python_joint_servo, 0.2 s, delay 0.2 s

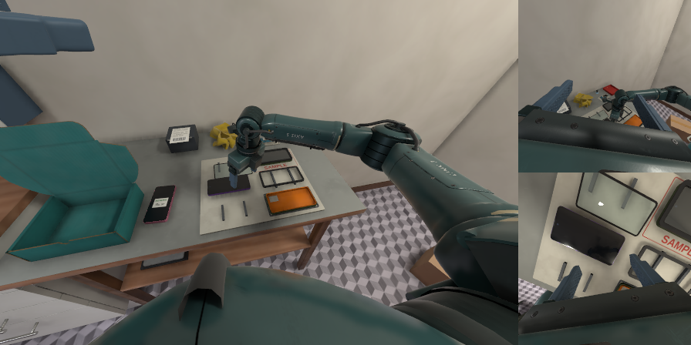R joints 77 26 -82 90 -105 83 26, 511 -62 77, 13 12 -98, 60 -80 -2, 87. L joints 77 57 -17 143 -103 74 35, 354 134 482, 78 -61 -14, -63 -75 -20, 110. Torso joints 409. Base. Head -13 45. Camera 109 -19 490, 69 -16 -70, -23 -97 0
right.servo_j([1.348, 0.446, -1.430, 1.565, -1.830, 1.448, 0.457])
right.gripper.move(0.087)
left.servo_j([1.336, 0.995, -0.300, 2.503, -1.802, 1.297, 0.606])
left.gripper.move(0.110)
torso.move(0.409)
base.move(0.000, 0.000, 0.000)
head.move(-0.229, 0.780)

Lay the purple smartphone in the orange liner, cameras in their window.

right.servo_j([1.359, 0.320, -1.438, 1.363, -1.737, 1.414, -0.160])
